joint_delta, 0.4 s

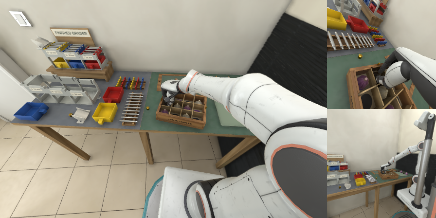R joints -17 -5 127 34 27 -62, 526 225 64, 7 5 -100, 77 64 9, 2, tips 21 49 177, 23 81 179, 9 64 90, -14 60 80, -31 60 72. Torso joints 373. Base. Camera 16 169 614, 63 10 -77, 16 -99 0

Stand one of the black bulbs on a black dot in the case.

R500500500501500499505t500498500i499504500m500500500r500500500l501500500 B500500500
